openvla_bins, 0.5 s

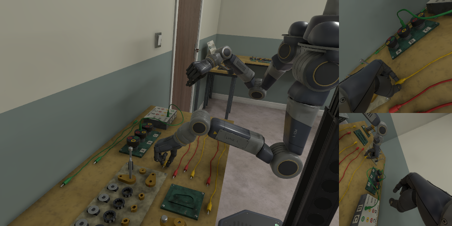R 97 -141 1075, -64 70 32, -43 2 -90, 8, tips 15 31 124, 16 63 125, 6 43 74, -10 41 66, -21 39 60. L -18 191 850, -8 91 41, 94 20 -27, 0, tips 15 -35 125, 16 -56 125, 7 -44 72, -10 -41 64, -21 -39 58. Base. Camera 1333, 6 -91 -40

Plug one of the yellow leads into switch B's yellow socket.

122 128 119 128 128 128 19 128 128 128 128 128 128 128 128 128 128 128 128 128 128 128 130 97 117 133 131 129 0 128 128 128 128 128 128 128 128 124 128 127 124 127 128 125 128 128 128
